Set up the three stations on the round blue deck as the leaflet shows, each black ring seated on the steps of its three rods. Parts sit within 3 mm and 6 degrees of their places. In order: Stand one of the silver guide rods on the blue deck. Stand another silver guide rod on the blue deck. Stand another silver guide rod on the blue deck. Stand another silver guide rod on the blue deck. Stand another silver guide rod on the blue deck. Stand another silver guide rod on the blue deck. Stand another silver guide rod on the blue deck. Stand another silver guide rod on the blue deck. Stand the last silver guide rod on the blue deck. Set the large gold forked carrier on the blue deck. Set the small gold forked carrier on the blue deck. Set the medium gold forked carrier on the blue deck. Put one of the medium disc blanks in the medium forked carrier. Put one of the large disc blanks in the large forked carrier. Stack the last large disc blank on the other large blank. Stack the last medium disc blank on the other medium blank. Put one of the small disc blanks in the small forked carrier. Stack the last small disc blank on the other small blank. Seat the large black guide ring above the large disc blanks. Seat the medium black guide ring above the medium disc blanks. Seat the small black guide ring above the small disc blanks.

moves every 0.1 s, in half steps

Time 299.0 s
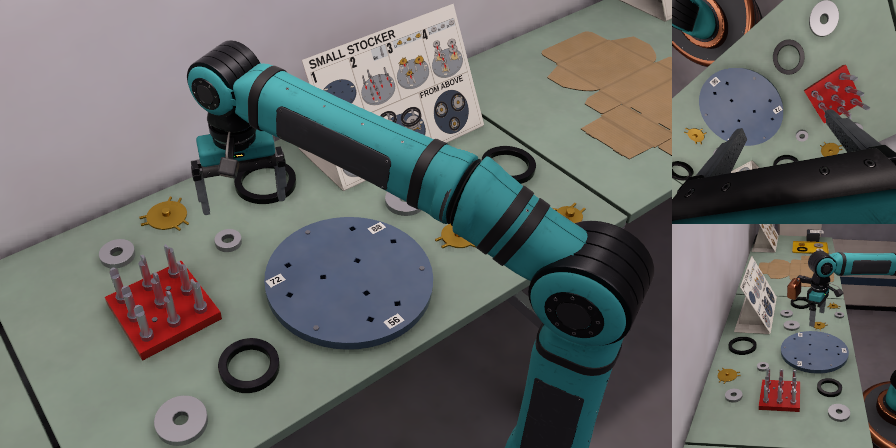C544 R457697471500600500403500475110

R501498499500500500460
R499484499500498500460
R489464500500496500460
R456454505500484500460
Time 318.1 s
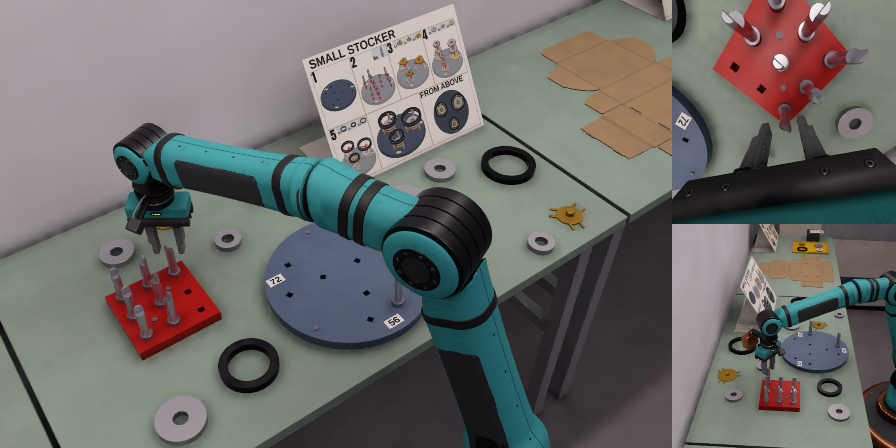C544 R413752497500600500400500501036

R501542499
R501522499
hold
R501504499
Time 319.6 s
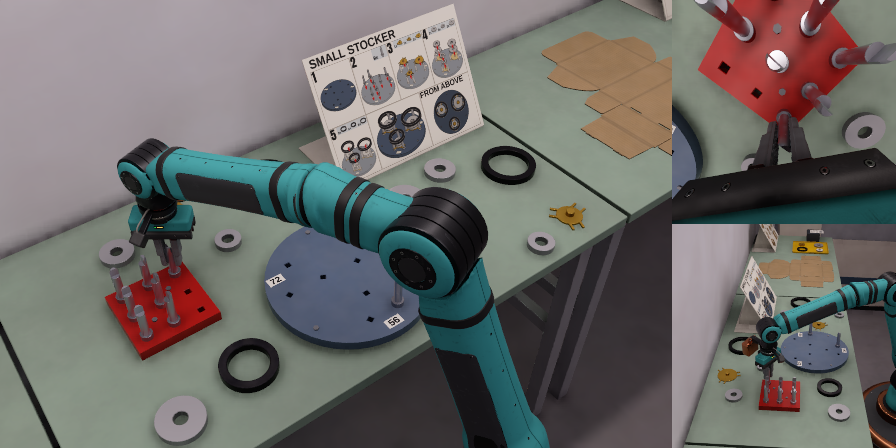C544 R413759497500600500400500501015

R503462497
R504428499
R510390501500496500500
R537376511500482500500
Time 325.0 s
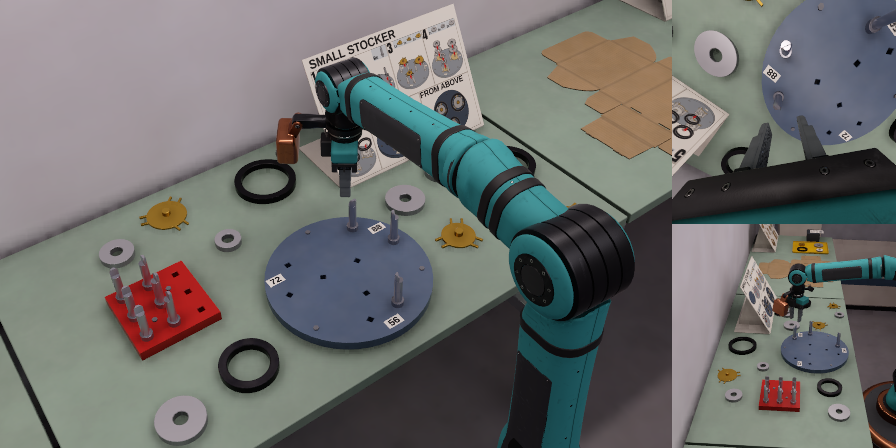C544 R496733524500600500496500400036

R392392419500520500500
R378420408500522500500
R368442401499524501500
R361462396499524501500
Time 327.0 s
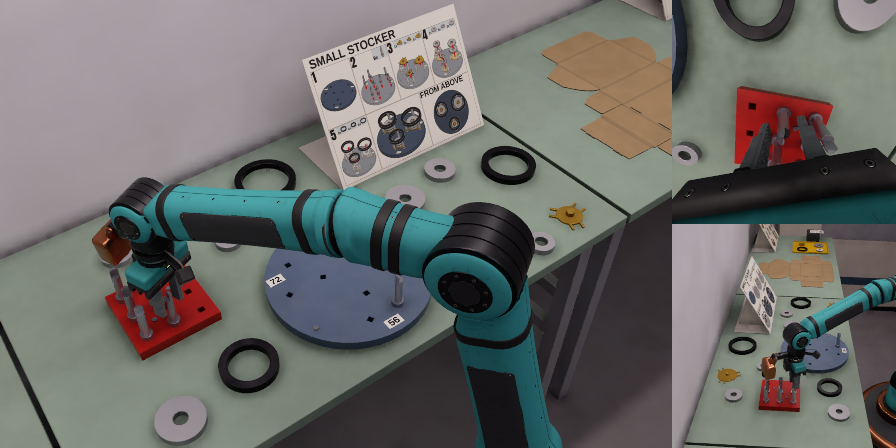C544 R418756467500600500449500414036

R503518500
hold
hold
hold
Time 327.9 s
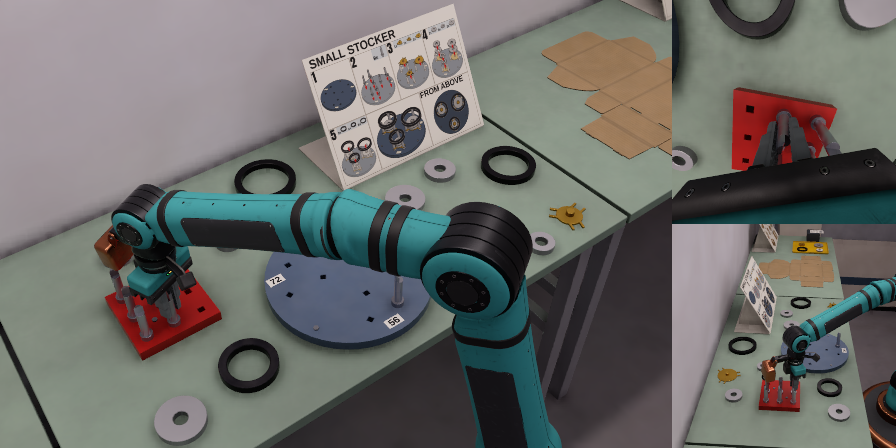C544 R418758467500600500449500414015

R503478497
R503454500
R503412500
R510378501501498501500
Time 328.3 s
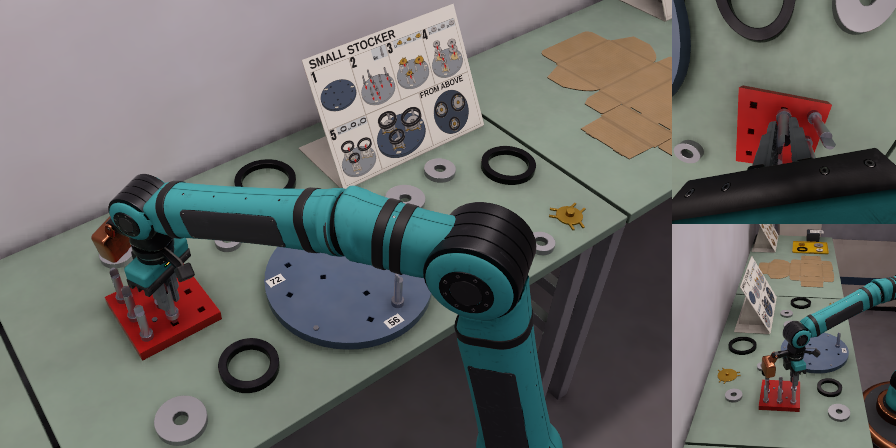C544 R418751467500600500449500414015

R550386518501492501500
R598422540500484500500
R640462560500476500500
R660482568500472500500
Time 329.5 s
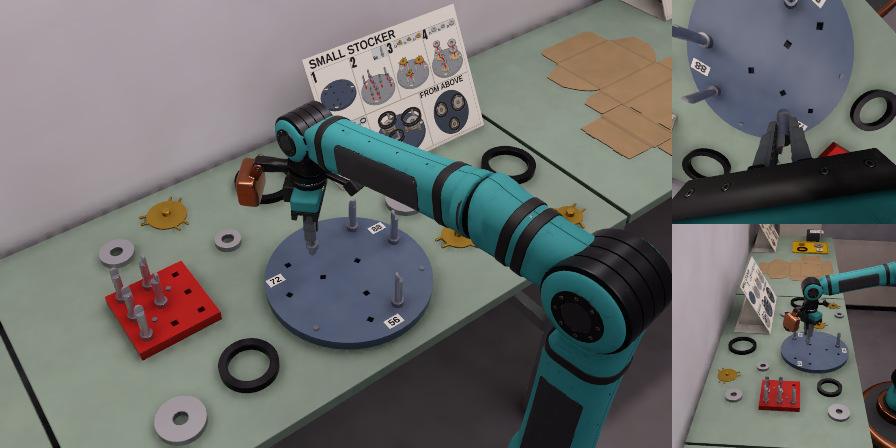C544 R485739497499600500488499401015

R643528560501476499500
R613548547501480499500
R574558531
R541554515
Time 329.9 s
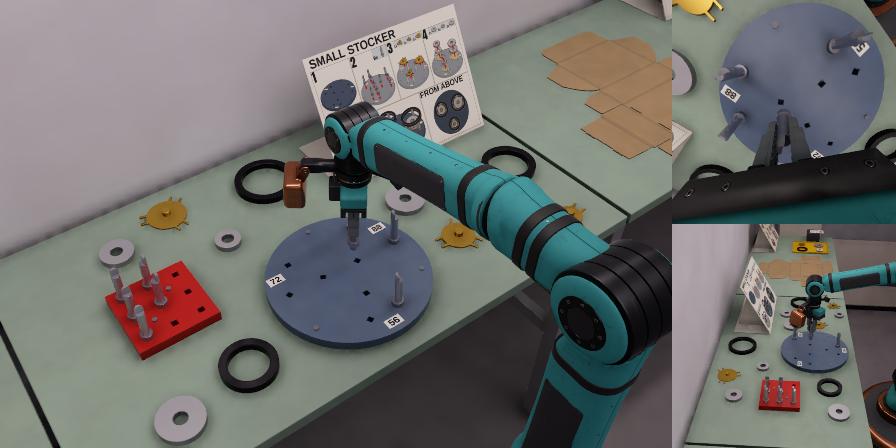C544 R502746504499600500498500400015

R517538506
R506524500
hold
R501504499
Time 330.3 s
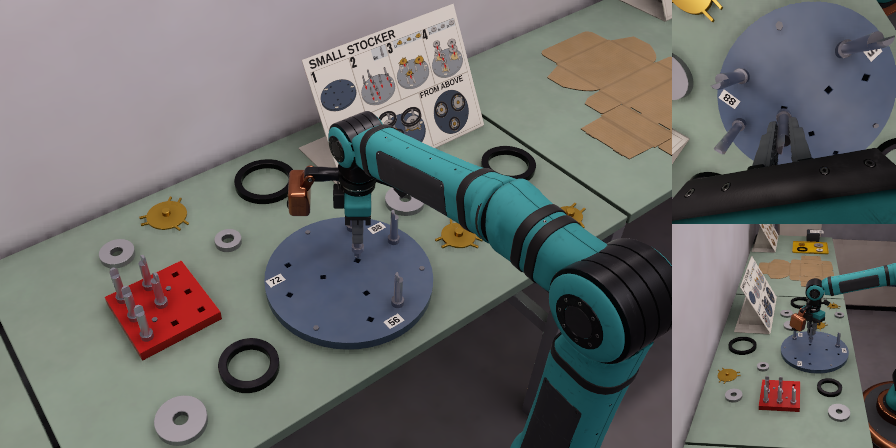C544 R503750505500600500499500400015

hold
hold
hold
R500510500
R500524500
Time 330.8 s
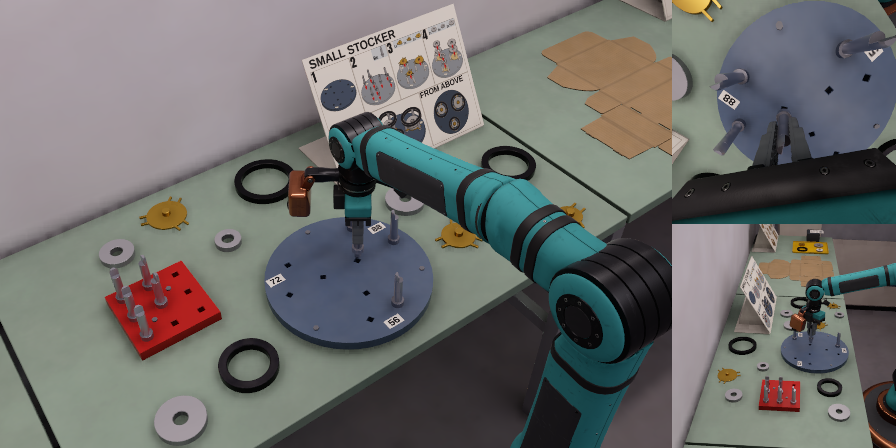C544 R503751505500600500499500400015

R500534500
R501534499
R501526499
R501518499
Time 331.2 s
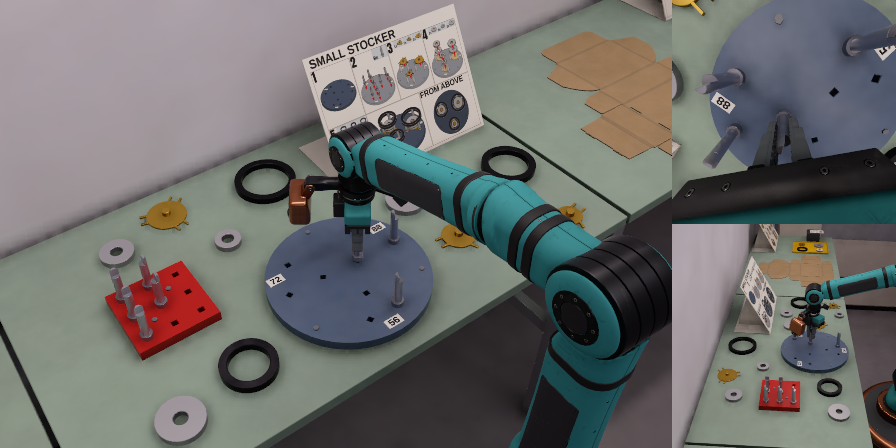C544 R503756505500600500499500400015

R501510499
hold
hold
hold
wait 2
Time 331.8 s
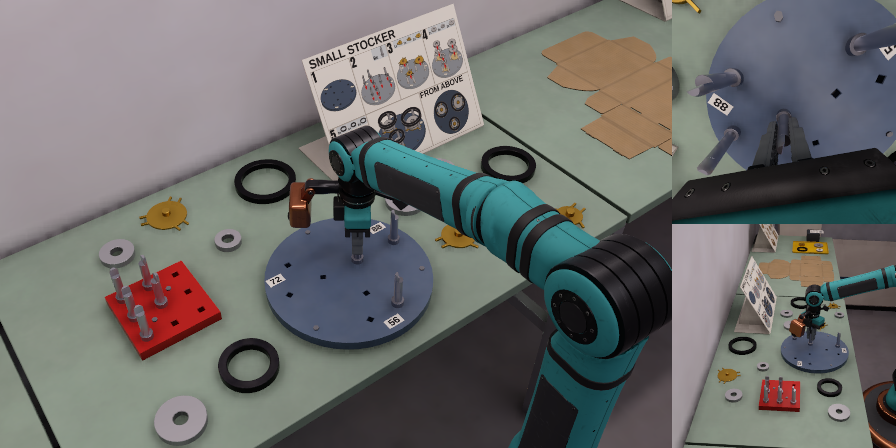C544 R503758505500600500499500400015

R501498499500500500521
hold
hold
hold
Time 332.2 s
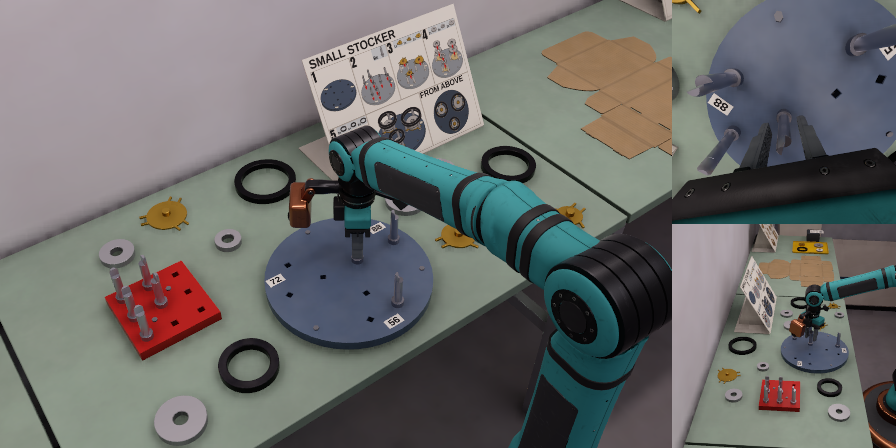C544 R503758505500600500499500400036

R501486499
R501464499
R493428496
R477392492
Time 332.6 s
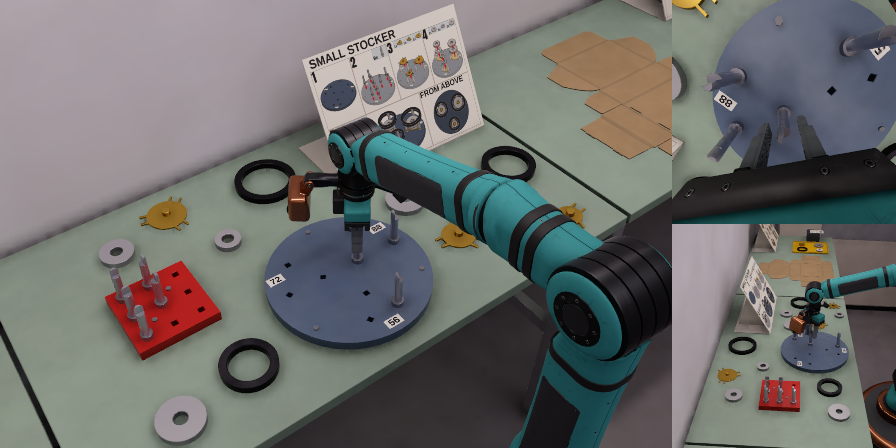C544 R503752505500600500499500400036

R450370485
R421366475
R389380467
R365402460
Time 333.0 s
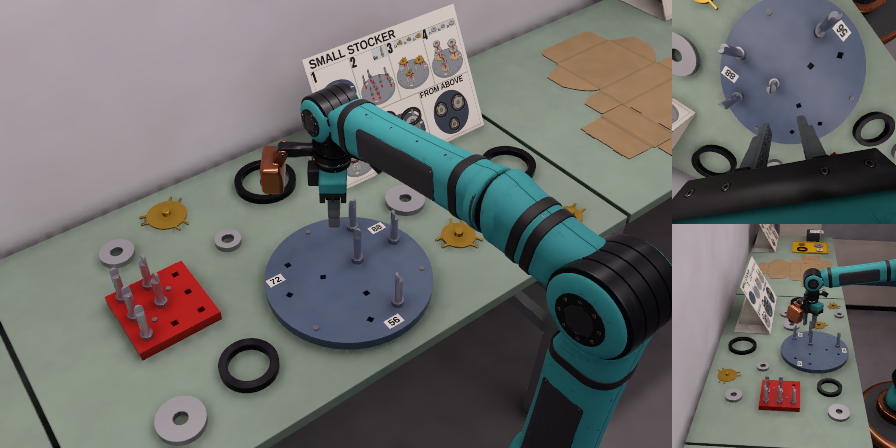C544 R490732501500600500499500400036

R347426453
R336446450
R330464447
R327478448
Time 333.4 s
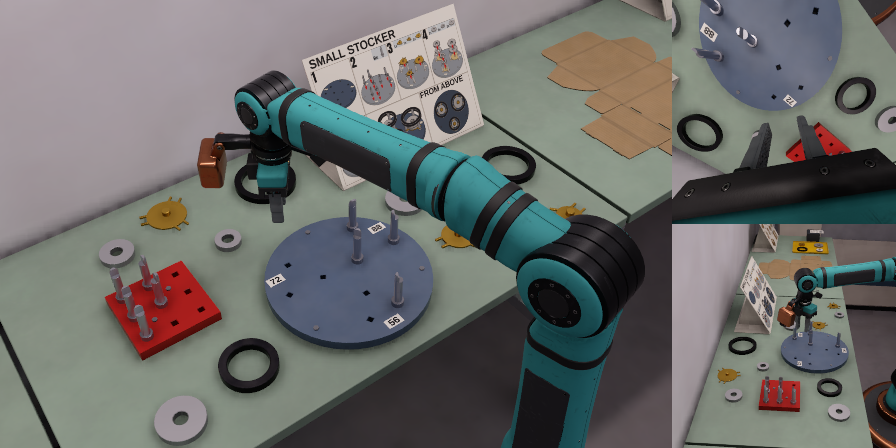C544 R465723494500600500499500400036

R327488448
R326494449
R326498449
R327502448
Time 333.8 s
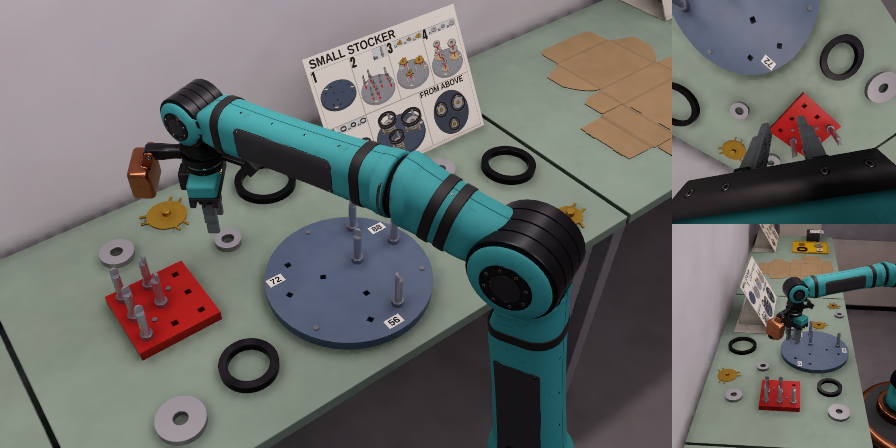C544 R437722486500600500499500400036

R334522449
R347554453
R377596463
R416632474
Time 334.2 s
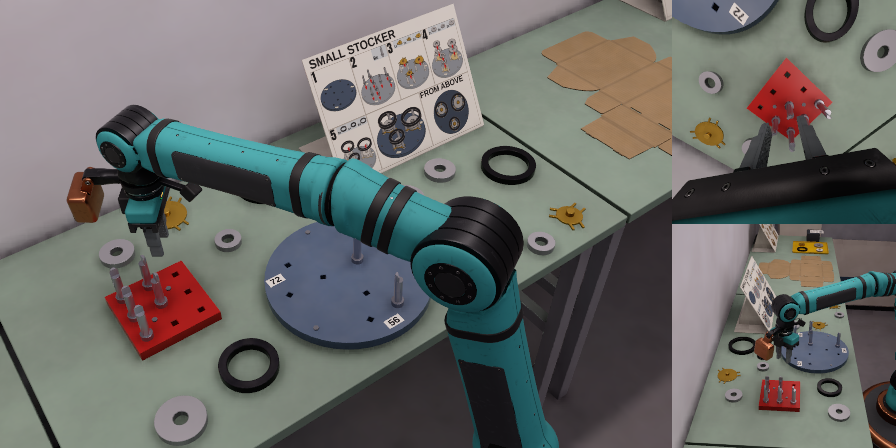C544 R414732480500600500499500400036

R453646485
R479640490
R494614494
R500584497
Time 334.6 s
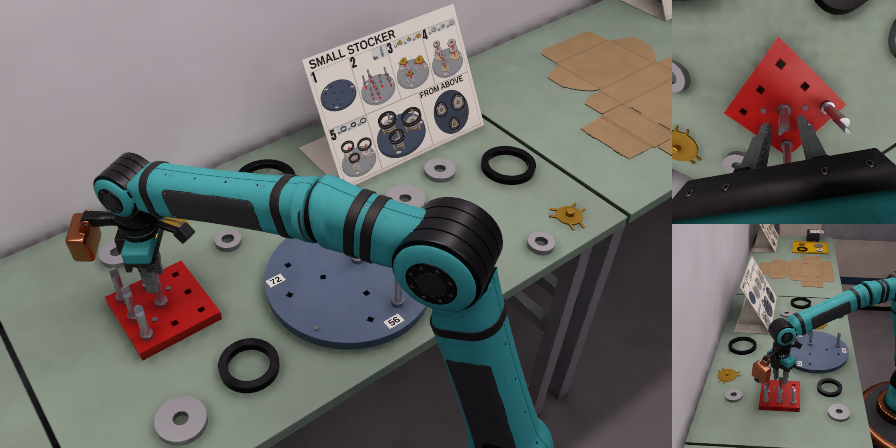C544 R410753478500600500499500400036

R501554499
R501532499
hold
hold
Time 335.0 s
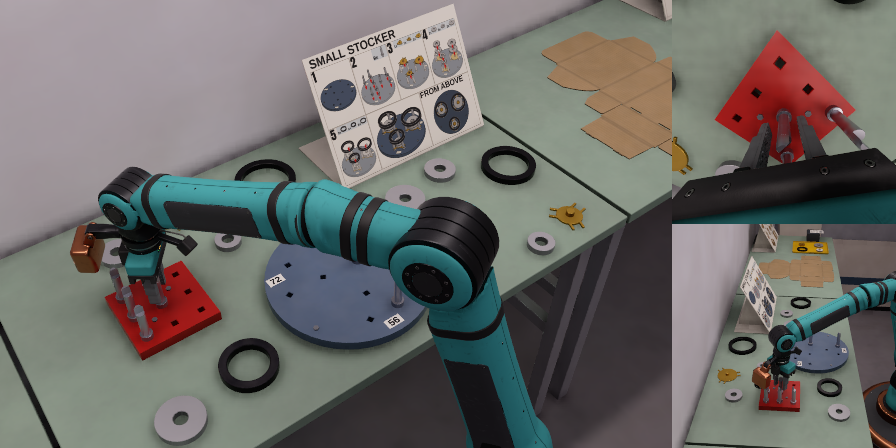C544 R410759478500600500499500400036

hold
hold
R503498500500500500464
hold
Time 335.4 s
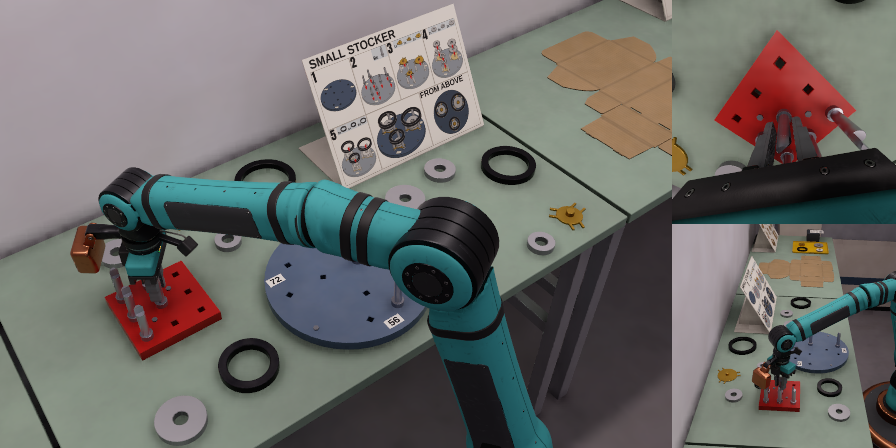C544 R410759478500600500499500400015

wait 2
R501494499
R501474499
R501448499
R503404497
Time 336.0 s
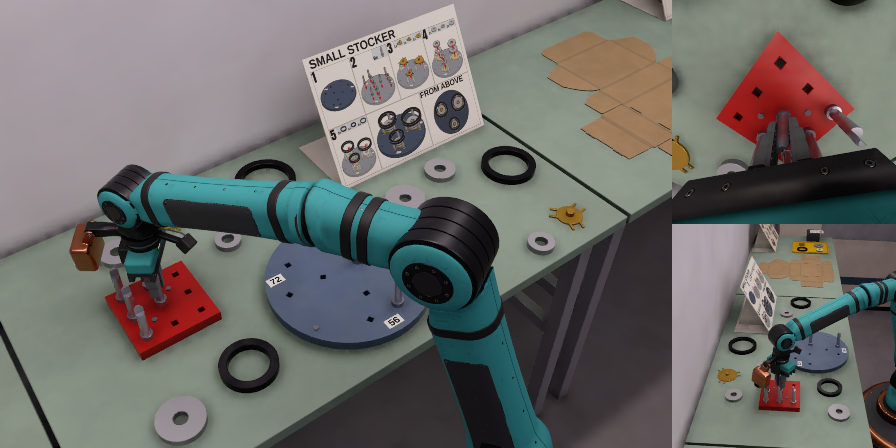C544 R410756478500600500499500400015

R510376499500504500500
R552382501500522500500
R600410504500544500500
R643442506500562500500
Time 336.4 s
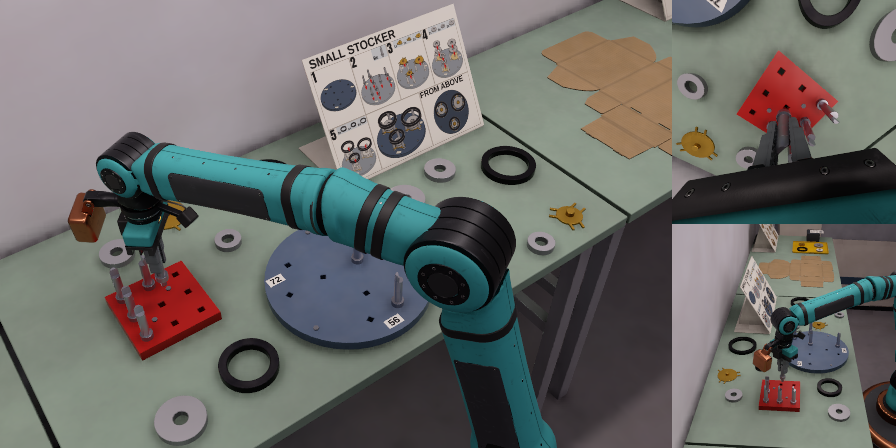C544 R416739479500600500489500401015

R660466506500572500500
R667482507501576499500
R668490506501578499500
R671494506501578499500
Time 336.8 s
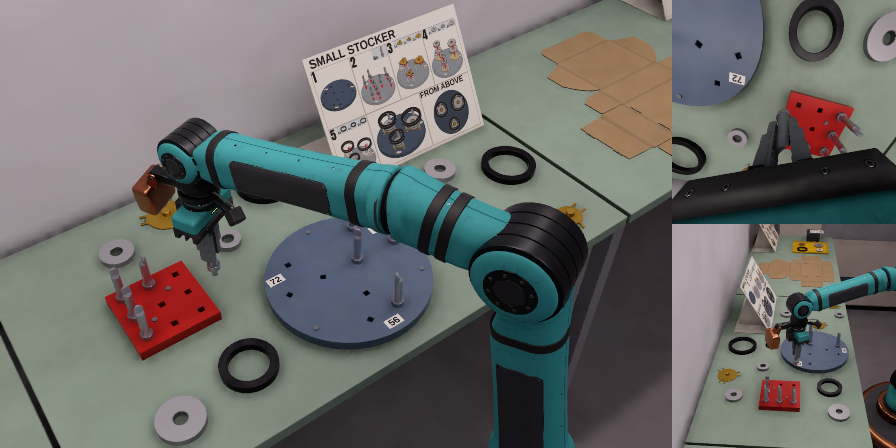C544 R441735480499600500451499413015

R673496507501578499500
R673498507501578499500
R670502507501578499500
R670506507500578500500
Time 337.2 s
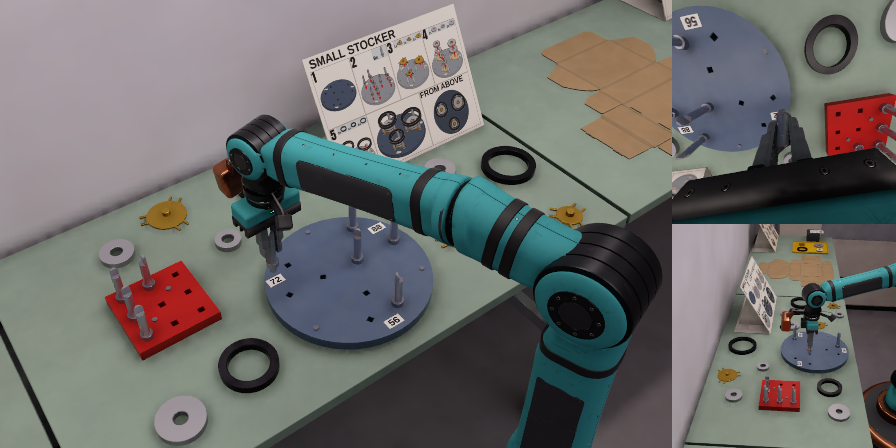C544 R468735481499600500419499441015

R670512507500578500500
R670522507500576497500
R663532506500574497500
R636550505500562497500
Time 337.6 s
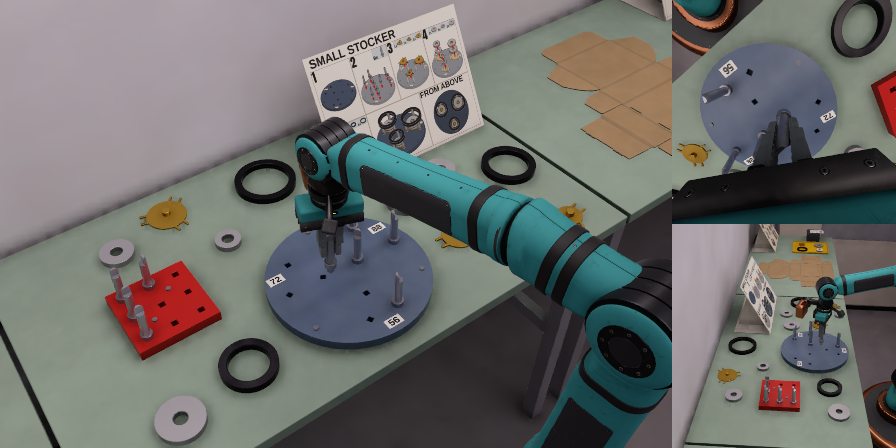C544 R494739483499600500402499480015

R603562503501546499500
R564562501501528499500
R533552501
R514534500
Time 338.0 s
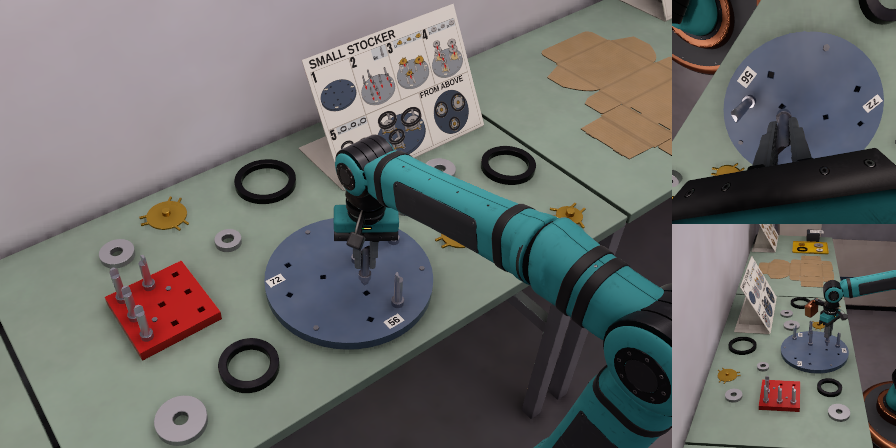C544 R507748483499600500400499500015

R504520499
R501508499
hold
R501500499
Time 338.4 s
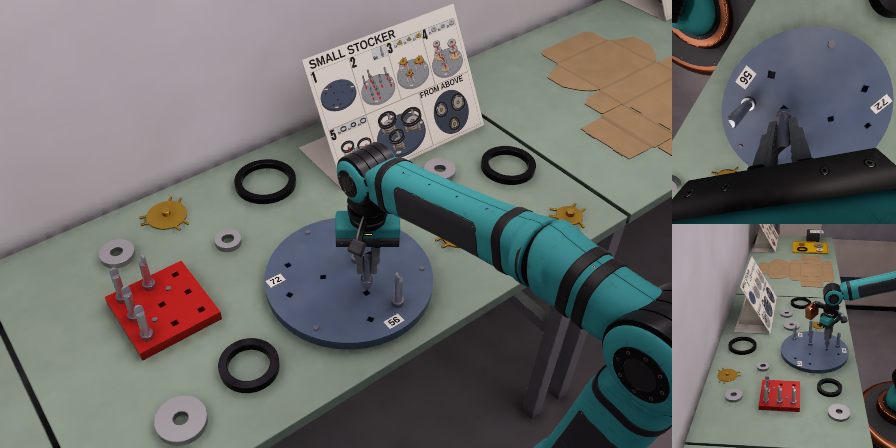C544 R507751484500600500400500501015

hold
hold
hold
R501510499
R501524499
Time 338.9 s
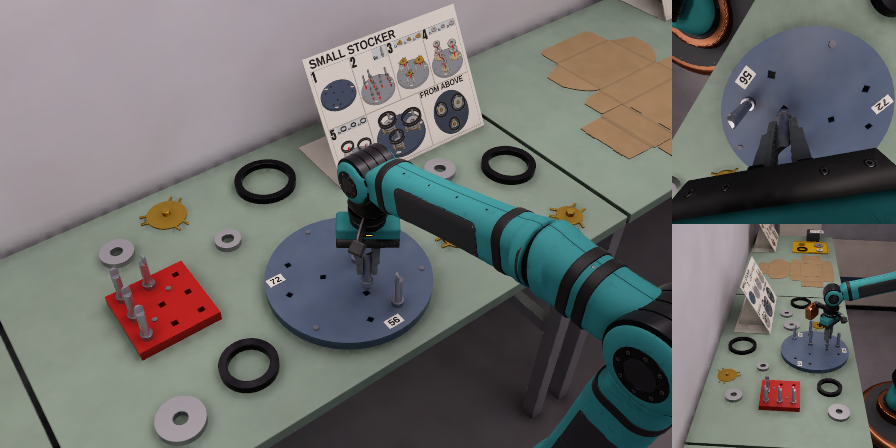C544 R507752484500600500400500501015

R501534499
R500534497
R500526497
R501518499
